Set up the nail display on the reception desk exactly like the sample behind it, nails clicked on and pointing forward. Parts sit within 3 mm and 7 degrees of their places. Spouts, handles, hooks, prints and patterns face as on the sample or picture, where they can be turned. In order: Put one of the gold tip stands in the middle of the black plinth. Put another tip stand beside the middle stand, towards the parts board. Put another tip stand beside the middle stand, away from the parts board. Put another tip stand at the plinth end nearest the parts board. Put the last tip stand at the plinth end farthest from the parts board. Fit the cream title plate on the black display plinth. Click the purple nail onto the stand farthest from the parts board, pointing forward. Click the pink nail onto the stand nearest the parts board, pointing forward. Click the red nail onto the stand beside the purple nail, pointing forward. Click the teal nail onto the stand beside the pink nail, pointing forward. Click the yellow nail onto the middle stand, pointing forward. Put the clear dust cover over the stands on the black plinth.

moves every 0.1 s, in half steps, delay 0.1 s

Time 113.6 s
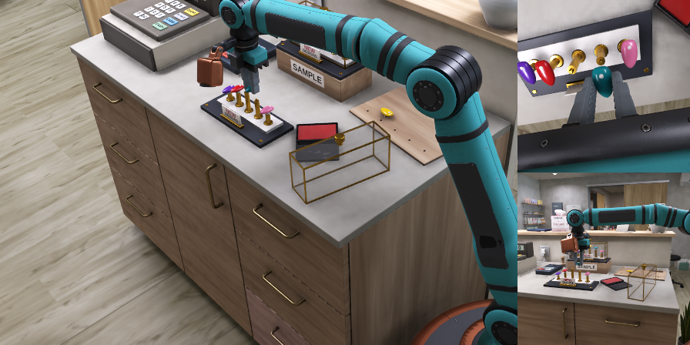C539 R470749644501600500564500423021

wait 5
R504496499
hold
hold
hold
R508512503
R515528508
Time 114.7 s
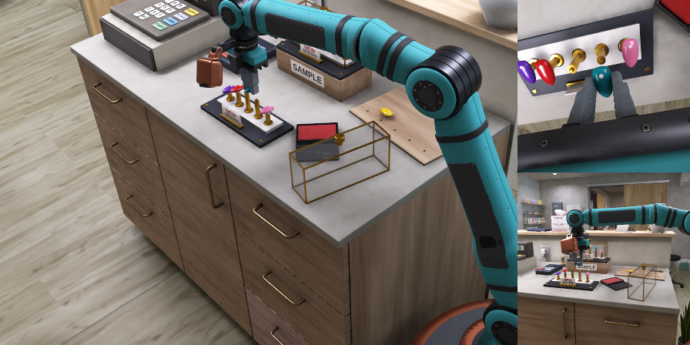C539 R470749644500600500564500423021

R515540510
R511542508
R506540503
R504538501
R504540499
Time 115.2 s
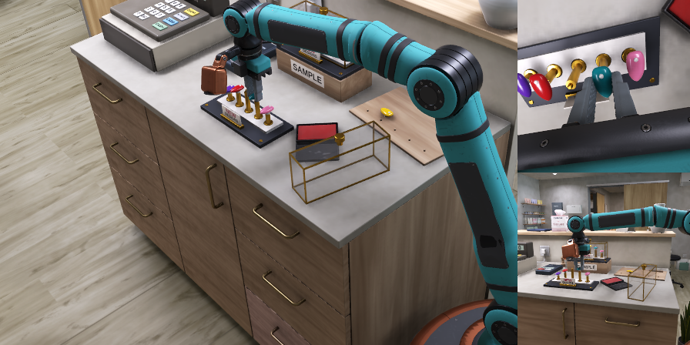C539 R472757646501600500564500423021

R502544498
R502546500
hold
R502548500
hold
